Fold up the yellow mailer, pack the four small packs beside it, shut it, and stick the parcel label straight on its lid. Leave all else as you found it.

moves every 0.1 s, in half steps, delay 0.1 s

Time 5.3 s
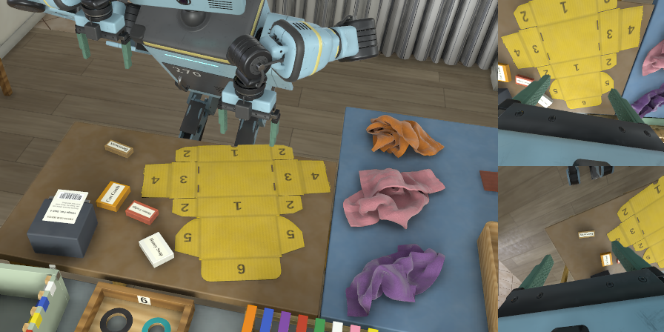C545 R412692537500600499594500466110e355666581 L504704481499600500594500467110e566664524

hold
R500494500e498510487 L500494500e499488507
R501482501e499522469 L501480501e496464516
R500466503e502510469 L500464503e493444521
R499454501499500501500e505482486 L499452501e490436521
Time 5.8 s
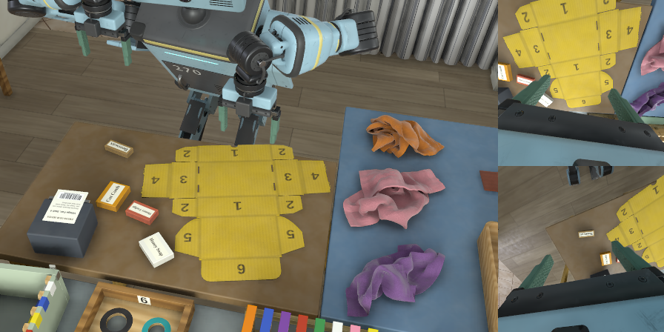C545 R413690538500600499594500466110e355669578 L504702481499600500594500467110e566660526

R500446500e508460500 L500446500e489436520
R500450500e507454507 L500450500e490442516
R500456500e504456507 L500456500e493448513
R501458499e504458507 L499460499e495450511
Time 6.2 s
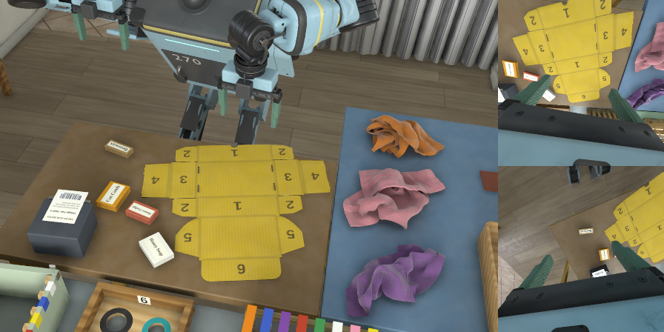C545 R412678538500600499594500466110e357661576 L504689482499600500594501467110e563646530

R501460499e503460506 L500460497e494452509
R499466499e500462506 L501466499e496454507
R499478499501500499500e499472504 L500480500e497464506
R500494497 L499496499e496484501
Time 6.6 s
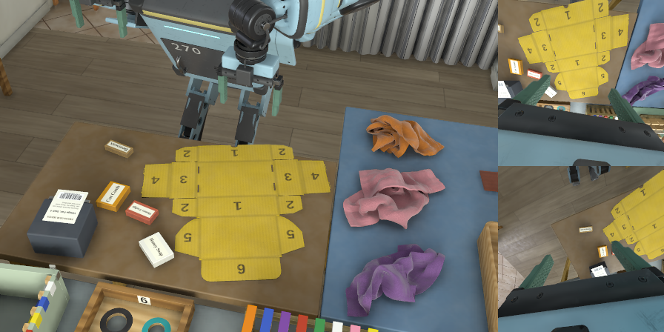C545 R412670538500600499594500466110e358652578 L504681482499600500594501467110e562635532

hold
hold
hold
hold
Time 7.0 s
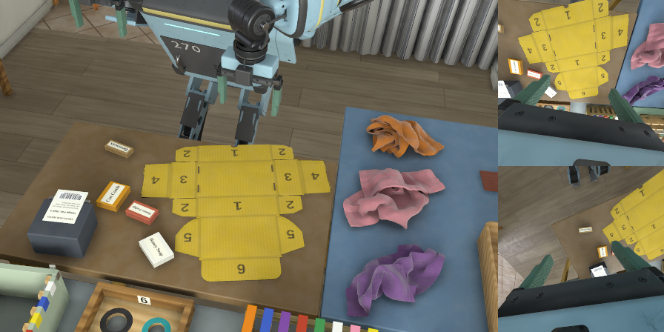C545 R412670537500600499594500466110e358651578 L504681481499600500594500467110e561634532

B500500502
B500500510
B500500524
B500500540
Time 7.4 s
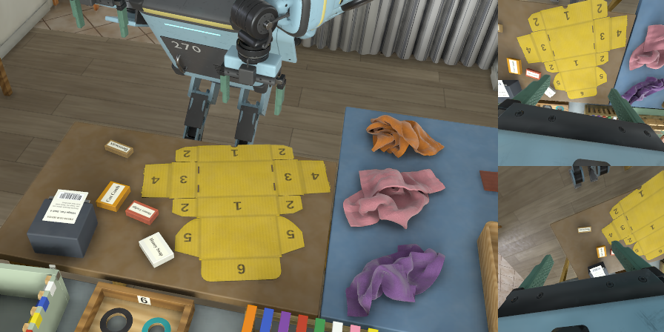C545 R414670536500600499595499468110e358651576 L507681482500600500595500469110e562633533

B500500553
B500500562
B500500568
B500500569
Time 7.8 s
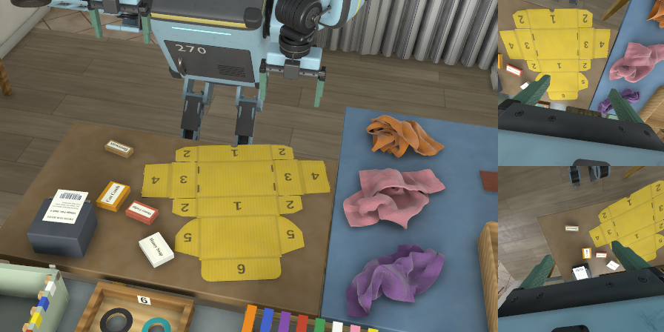C545 R430669526500600499599499485110e367651559 L531681489499600500599500486110e575634547

B500500568
B500500563
B500500554
B500500543
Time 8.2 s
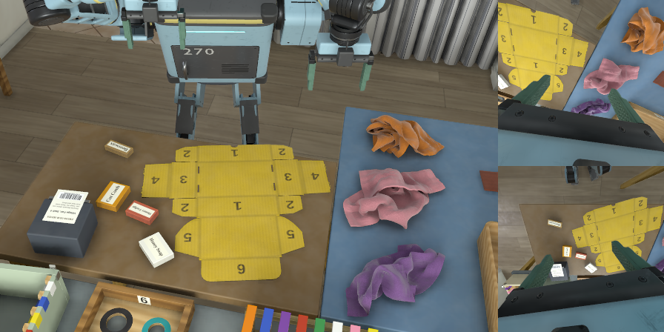C545 R451669519500600500600500505110e383651537 L557681503499600499600501506110e589634569

B500500530
B500500514
hold
hold
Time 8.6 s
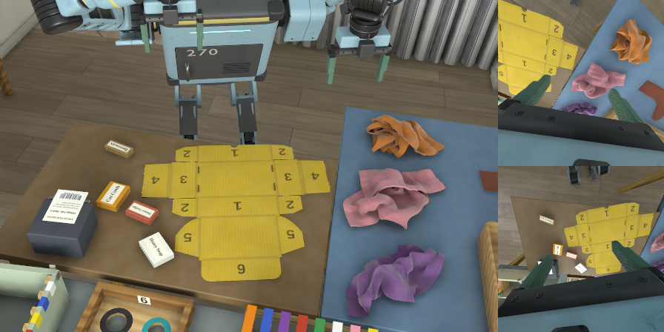C545 R459669517500600500599500513110e392651529 L566681509499600499599501513110e594634580

B500500501
L504498501
L510496504499498501500
L517494505496496501500
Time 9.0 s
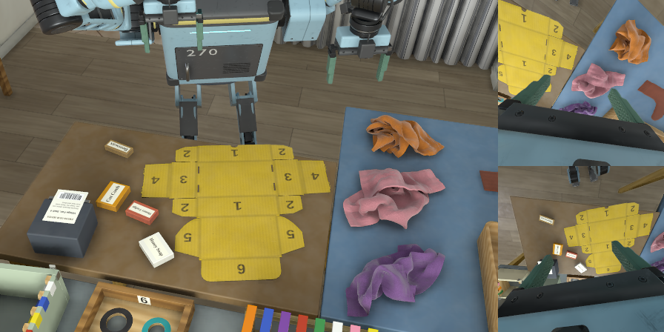C545 R459669517501600499599499513110e392651529 L567681509499600499599501513110e594634580

L523492508496496501500
L531488511496494501500
L537486513493492502500e516500532
L543484516493490502500e519500541
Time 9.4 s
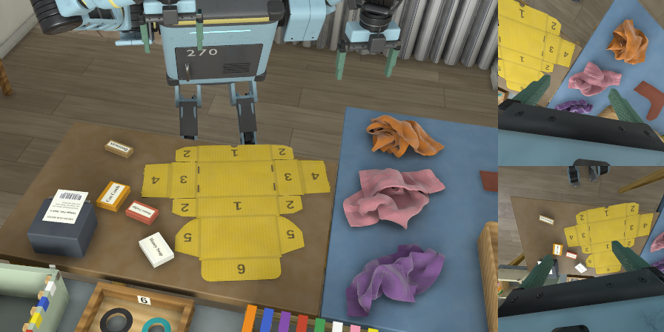C545 R459669517501600500599499513110e392651529 L573679511498600496598502518110e597634584

L548484522492490503500e526506542
L553486526490490504500e532512548
L557488527490488504500e532518550
L559490531489488506500e532522553
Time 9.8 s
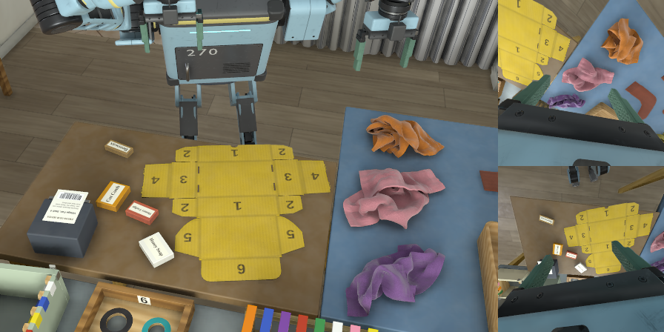C545 R459669517501600499599499513110e392651529 L582676516497599489597506524110e603636594

L557494533490490507500e535528556
L556498534489490509500e536534555
L554504536487490510500e535542556
L550510534486490512500e536552555
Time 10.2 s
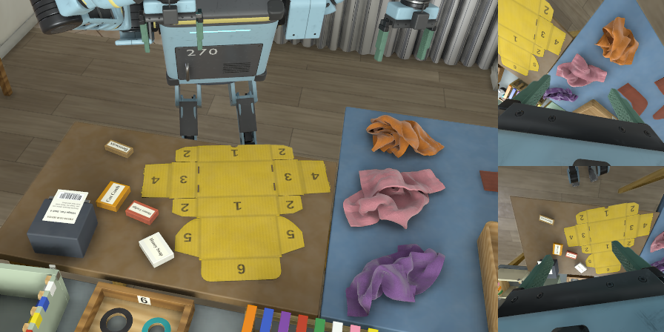C545 R459669517501600499599499513110e392651529 L596675524491597479594515532110e611642606

L544514532488492513500e535558547
L537520528489494514500e532564542
L529528522488496516500e530572535
L519532515486500517500e529578528
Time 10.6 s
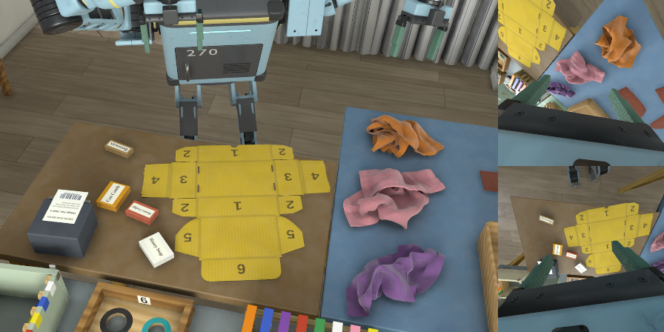C545 R459670517501600500599499513110e392651528 L605679530482593469589528534110e618655617

L509532508486502517500e526584519
L499532499485502516500e521584507
L491530489485502516500e517586494
L487524476485500513500e512580481
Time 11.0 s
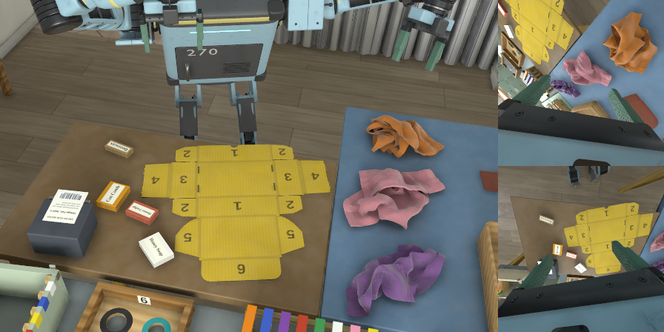C545 R459669517501600499599499513110e392651529 L605686531470586458585544529110e624673622

Re499500501 L485518463485494513500e508574472
L484512454483492514500e504570462
L478508445485492513500e499568449
L469516440490494513500e495560439
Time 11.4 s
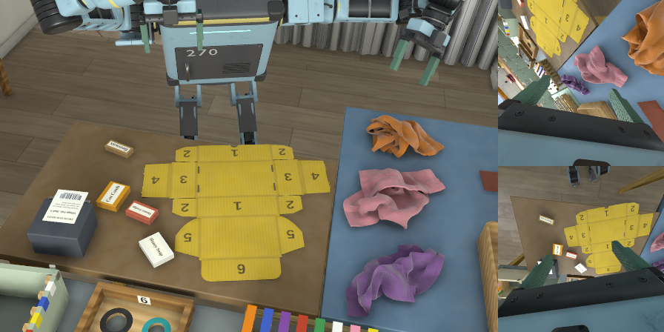C545 R459669517501600499599499513110e392651529 L602690522464577447579555526110e626690615

L456528436496498510500e487558424
L445544433504504507500e481550415
L434552433511508503500e476536410
L425554439516510498500e472526411
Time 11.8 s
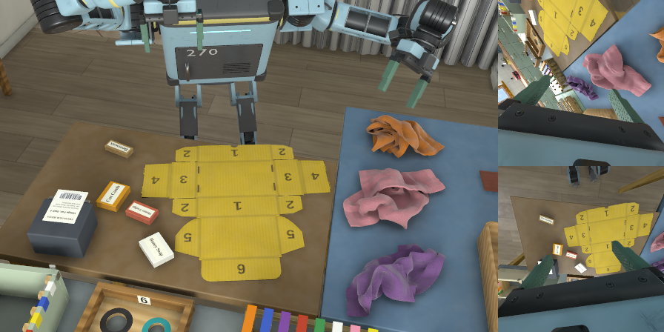C545 R459669517501600499599500513110e392651529 L591697508458574448576560525110e623703599

L418548443514512494500e467516413
L414540448513514490500e465506416
L413532452511514486500e462498419
L414526459510514484500e459492424
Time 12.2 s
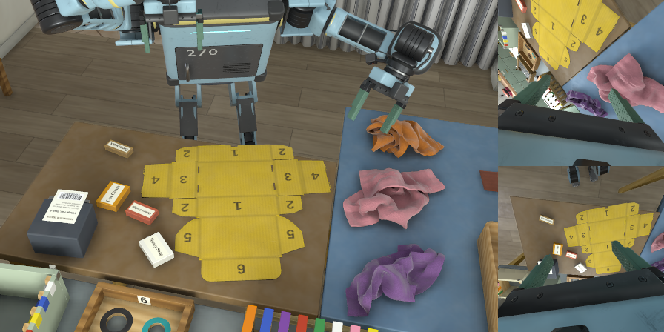C545 R459669517500600499599500513110e392651529 L573707495458582460582553524110e616707580

L416524466508512483500e458486429
L422524472508512480500e456480433
L430526477508512477500e458482443
L437528484508512477500e459480450
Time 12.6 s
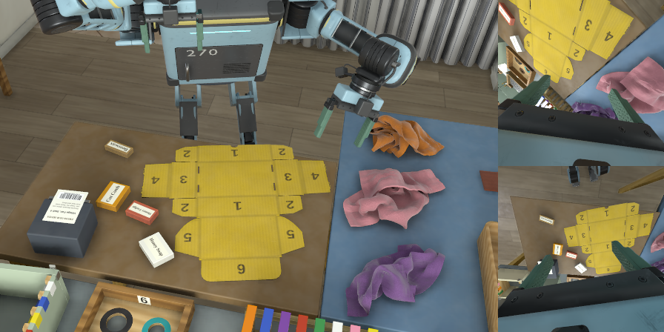C545 R459669517500600500599500513110e392651529 L555712488468590470590539519110e607704563

L446530490510510479500e464478457
L456532494510510479500e465484464
L465530496508508480500e468486469
L470528499507508481500e473484474
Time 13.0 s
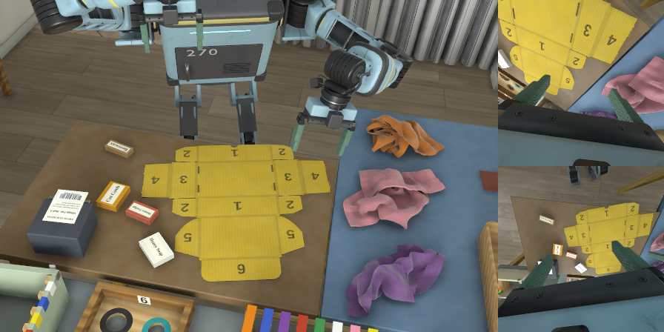C545 R459669517501600499599500513110e392651529 L543719486482596479597521513110e599700553

L476526499508506483500e474488478
L479520499507506484500e476486479
L483516500504504487500e480488483
L489514500503504489500e484492488
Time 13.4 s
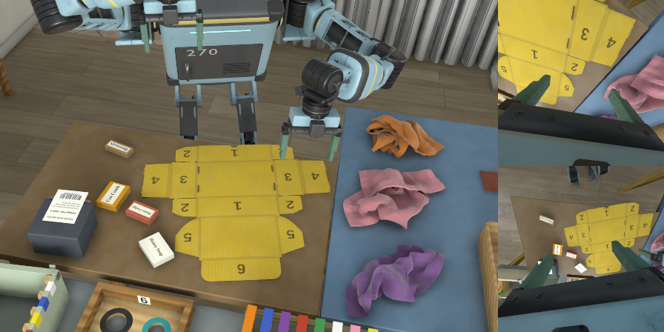C545 R459670517501600500599500513110e392651529 L538724486494599484599508509110e593697548

L492510500501504490500e486492489
L494508500503502491500e489492492
L494504500
L497504500500500497500
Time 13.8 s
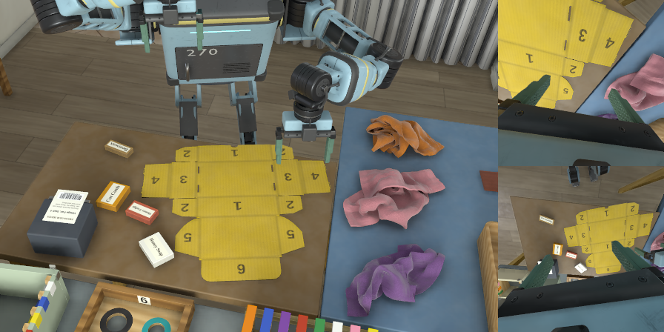C545 R459669517501600499599499513110e392651529 L537726486500599486600501508110e590695546

L500502500
hold
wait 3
R501500501
R506502503503502497500
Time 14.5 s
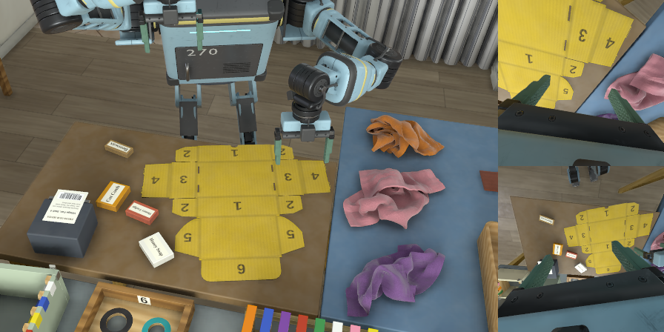C545 R459669517501600499599499513110e392651529 L536726486501599486600500508110e589695545

R510504504503504494500
R514506505504506493500
R520506508507506490500
R526508511510508487500
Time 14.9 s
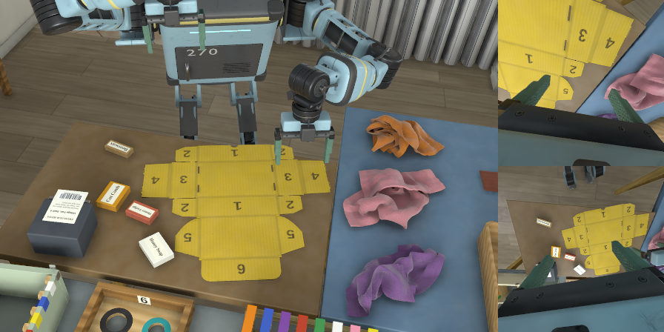C545 R461670518504600502599496510110e392651528 L536726486501599486600500508110e589695545

R531508514510510484500e496506499
R534506516512512481500e494504500
R537506519515516481500e497508497
R541504520519518480500e499510496
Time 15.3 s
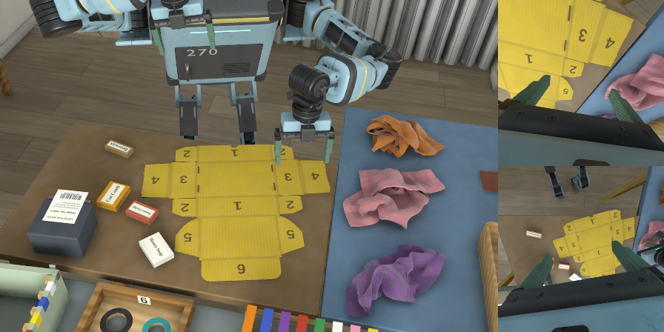C545 R468672521516598509599484502110e391653528 L536726486501599486600500508110e589695545

R544502523524520478500e496512496
R549498525525522477500e496512496
R551494527529524475500e497514494
R553488529532524475500e494516494
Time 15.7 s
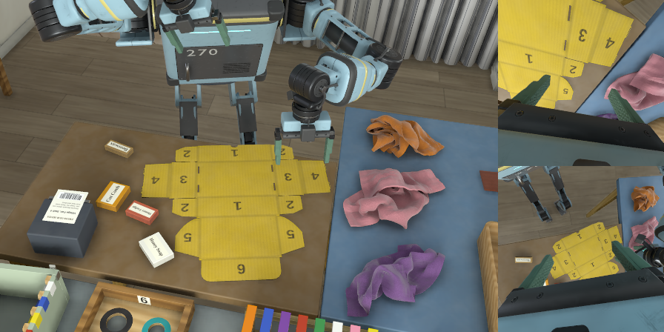C545 R478672526534592521594469483110e391655527 L536726486501599486600500508110e589695545

R553484529538526475500e494518494
R553476526543530475500e494518494
R553470523548532477500e494518494
R551464522550532476500e494520494
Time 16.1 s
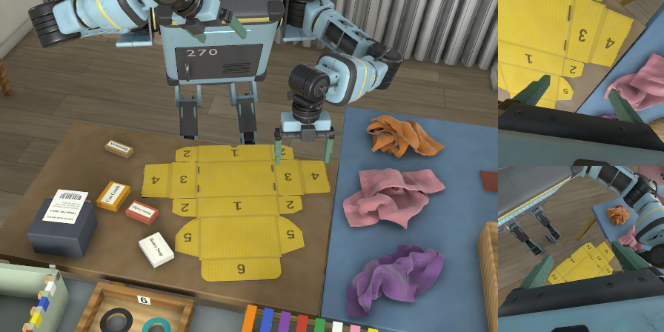C545 R489669532555575536581462454110e390659525 L536726486501599486600500508110e589695545

R550460517555534478500e494520494
R548452508560534481500e494520494
R542448499566534480500e494522494
R538448489570534482500e494524494
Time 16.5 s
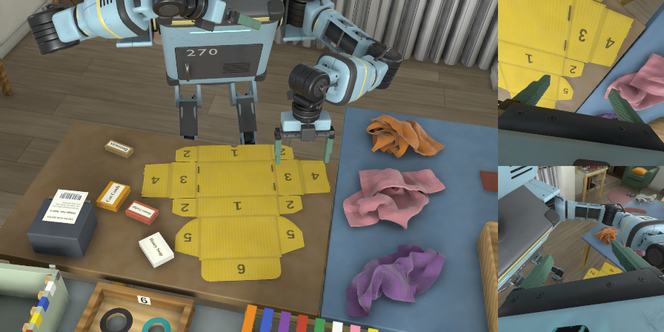C545 R501659536576547545559477423110e389663524 L536726486501599486600500508110e589695545

R535446478575534483500
R531446468577532483500
R525450457580532486500
R519456443583530486500
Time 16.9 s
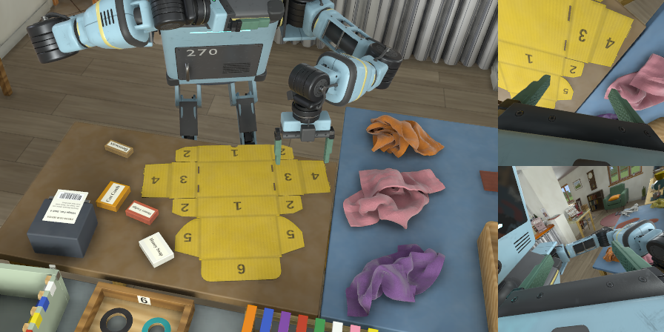C545 R508648532591512540537520409110e387668523 L536726486501599486600500508110e589695545

R512462433586530486500
R506474422589530486500
R501486415589528486500
R494500408589528483500
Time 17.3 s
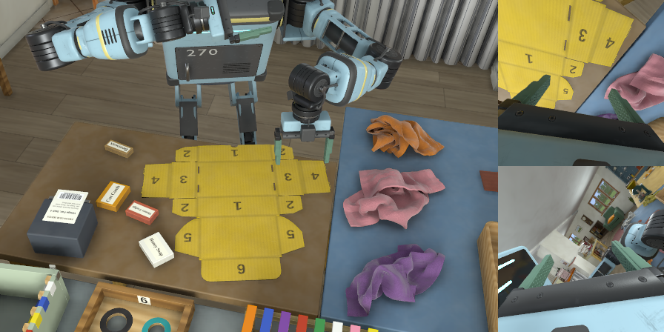C545 R511640517597483515523572434110e386673523 L536726486501599486600500508110e589695545

R487514404590530484500
R480530403590530484500
R474544403587530481500e493528499
R469560406587530481500e494522500
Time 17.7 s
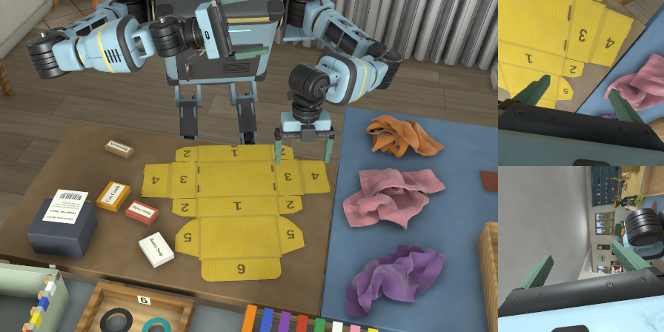C545 R509643497594473477525596489110e384678522 L536726486501599486600500508110e589695545

R465572416585532481500e494522500
R458584423582534482500e497522500
R453596430579536482500e493518502
R447600437576538484500
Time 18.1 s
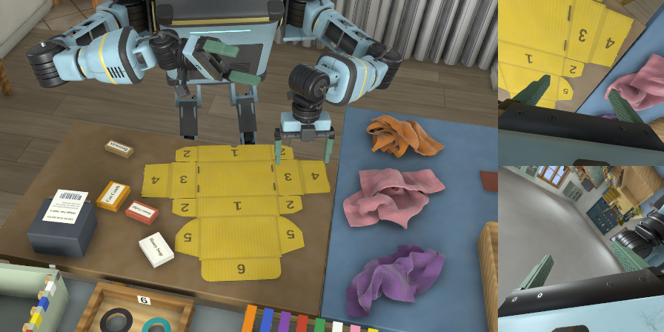C545 R502656480583484446540584536110e383684522 L536726486501599486600500508110e589695545

R442604442575542486500
R438606449572544486500
R437606456571546490500
R434606462569546495500
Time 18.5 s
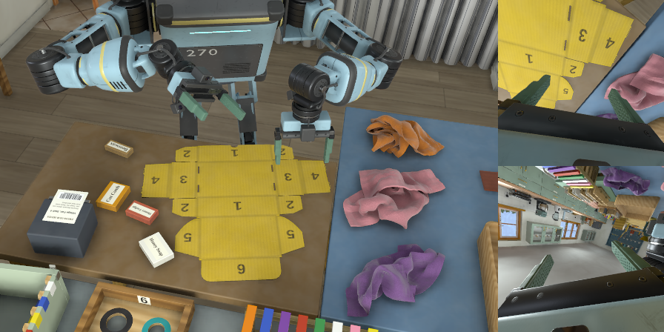C545 R488681465559518421567544560110e382689522 L536726486501599486600500508110e589695545

R439598474565544496500
R443592487562540499500
R450580499559534502500
R455570509555532503500
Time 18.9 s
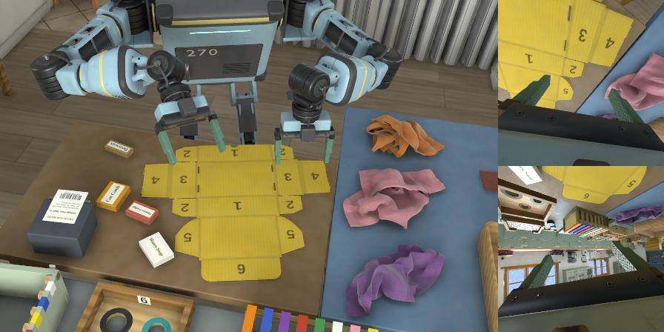C545 R474703459533557425587512548110e384692521 L536726486501599486600500508110e589695545

R459560519551528502500
R465552528548524502500
R472544532545520505500
R475538534543518505500
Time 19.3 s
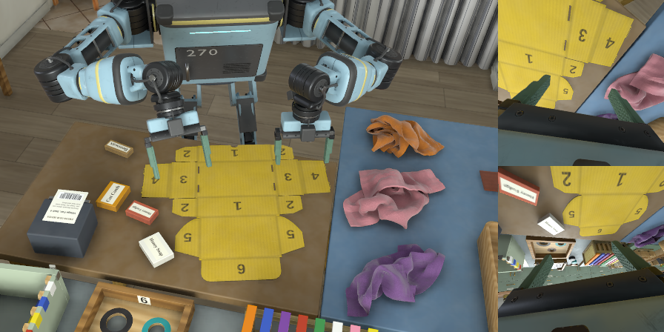C545 R465717463518583447595498530110e387693520 L536726486501599486600500508110e589695545

R478530534538516504500
R481524531534514505500
R485518530530512504500
R486512529527508504500
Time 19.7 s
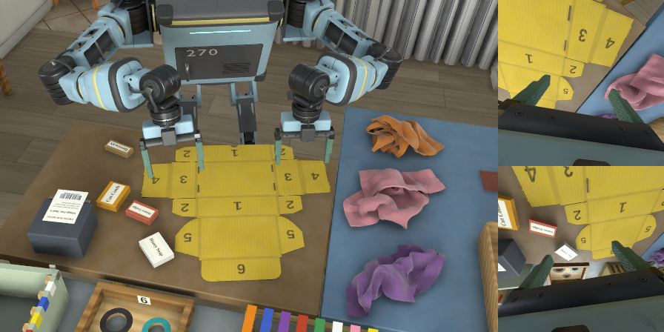C545 R460724471510596472599495516110e389694520 L536726486501599486600500508110e589695545

R489508526523506502500
R490506521520506502500
R492506517514504503500
R495504511510504501500
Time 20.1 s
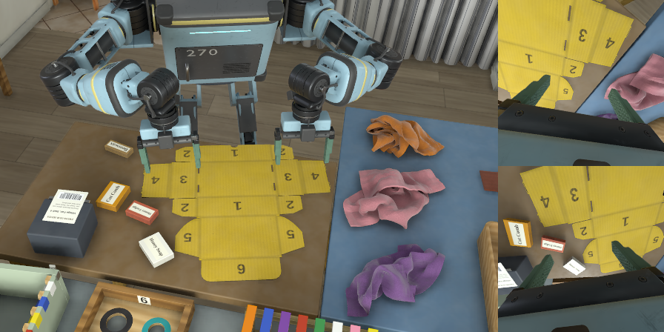C545 R458726476507599488599494510110e390694519 L536726486501599486600500508110e589695545

R497502509507502501500
hold
hold
hold
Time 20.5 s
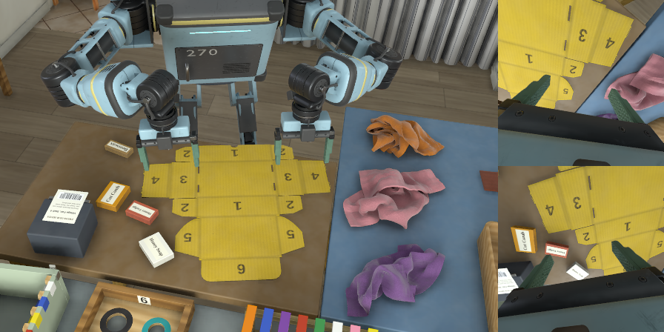C545 R457727478506600495600495507110e391695519 L536726486501599486600500508110e589695545

R514514494 L455510492
R527526490501500499494 L412520485500500500495
R525530488 L406526482
R518526490500500500491 L426524484500502500481e443502473
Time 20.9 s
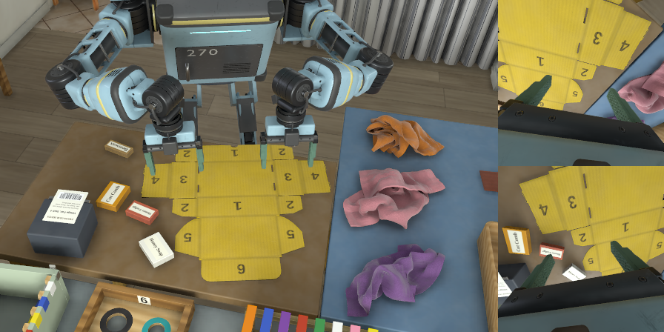C545 R460731477506600496600494507104e393696518 L525729483501599486600500507105e583696541

R514522494 L455522490
R510520496500500500493 L477520492499500501477
R506522494 L490524493
R503520494500500500493 L494522494500500500477
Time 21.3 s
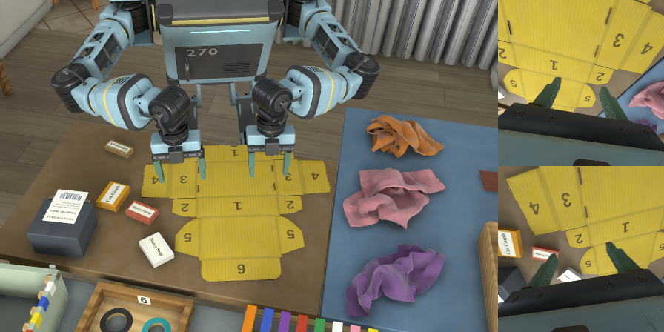C545 R463735476506600496600495508090e396698518 L516734481501599486600500507068e574697537

R504518496 L496522493
R506518494500500500493 L496522493500500500476
R506520494 L496522493
R504520496 L496522493
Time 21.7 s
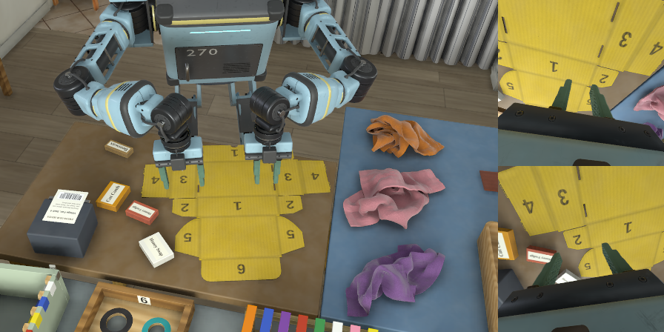C545 R464740474506600496600495508076e397700518 L515739480501599486600500507030e572700537

R503512497
hold
hold
L500500500
R499506501 L499508499
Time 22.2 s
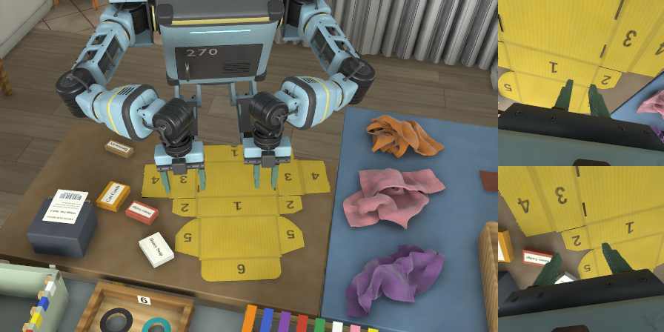C545 R464742474506600496600495508076e398701518 L514741479501599486600500507030e571701537

R494542503500502500500 L491540497
R489578506e482530510 L484568496500502500500
R490572504500502500500e486528509 L490564496
R497544500 L499542499
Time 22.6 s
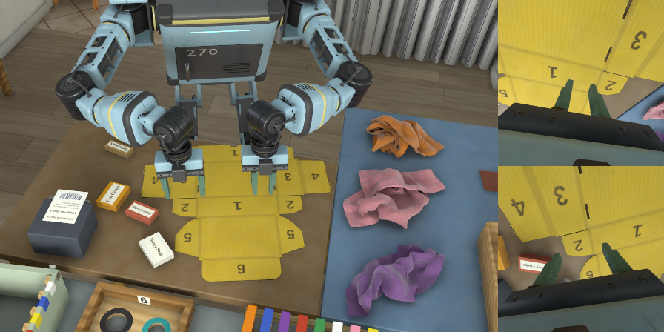C545 R463751475505600496600495507076e396705519 L512749478501599486600500506030e570705537

R501532501 L501532501
R501528501 L500528500
R500518500 L499518499
hold
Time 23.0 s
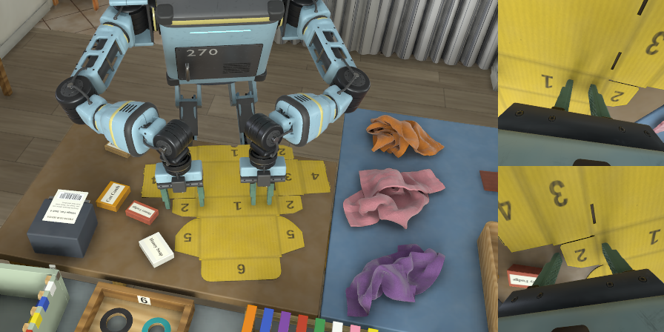C545 R463758475505600495600495506076e396709520 L512757478501599486600500506030e569709537

hold
R511508500 L499512499
R521504501 L499516499
R521504501
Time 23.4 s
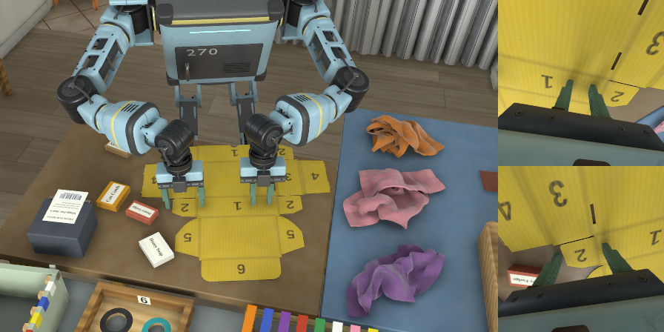C545 R463758475504600495600497506077e397709519 L512757478501599486600500506030e569709537

R513502498
R511492500
R514478500
R520462500
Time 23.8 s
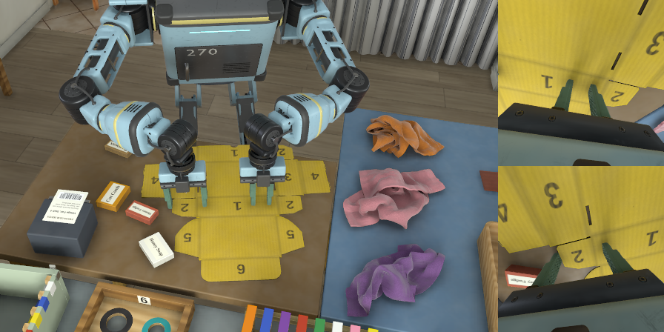C545 R465758475504600495600497506078e398709519 L512757478501599486600500506030e569709537

R526456502501498493500
R534454502500498486500
R540458502501500479487
R542468502502500477500
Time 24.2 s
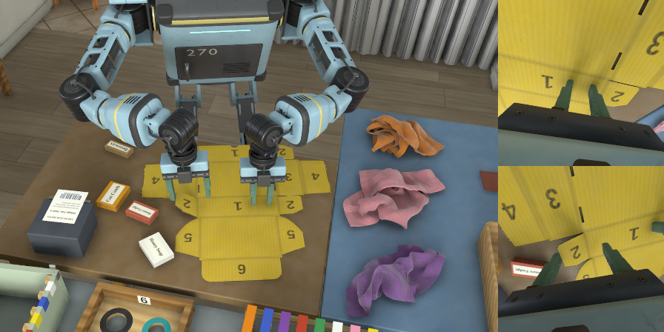C545 R467750475506600495600494506078e399705518 L512757478501599486600500506030e569709537

R545482502502500477472
R542502502501500479500e501510501
R535518501502500480472
R527536501502500477500
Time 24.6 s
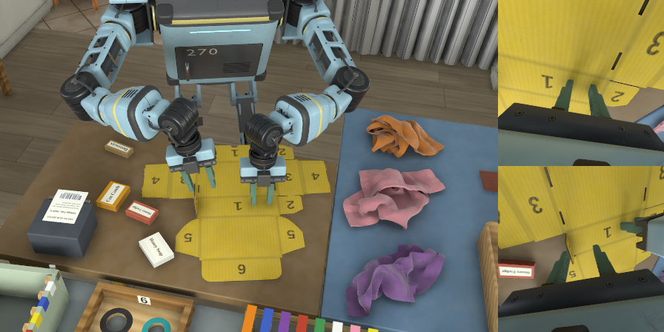C545 R476742476522598496597479506044e401705518 L512757478501599486600500506030e569709537

R523546500502500474500
R517556500504500479500
R520544500501500482500
R514536500500502486500
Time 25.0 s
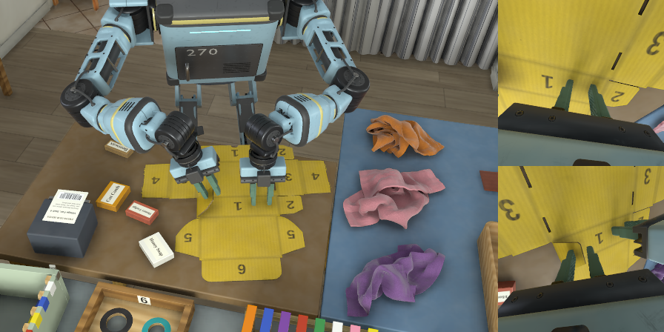C545 R482750476537593498593463506023e399713520 L512757478501599486600500506030e569709537

R507524498500500492500
R503514497501500496500
R500504497 L500512500
R490478496500500500500 L503492500501500501500e506492500
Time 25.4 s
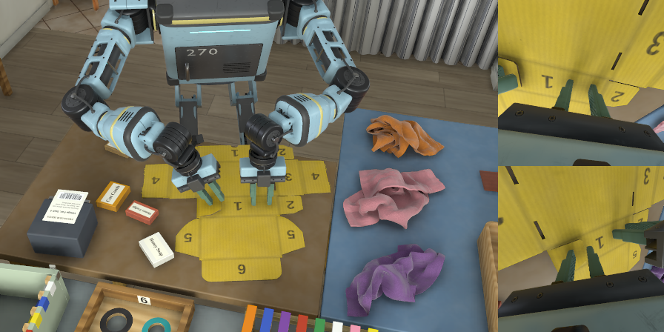C545 R483755476544590498590456506023e398717522 L512757478501599486600500506030e569709537

R483446497497496503507 L510472501503500503517e514478500
R490424502483482514500 L527464501503500503500e526478505
R501424504469464526520 L544474503504500504523
R504452504469450526500 L552486503507500504500
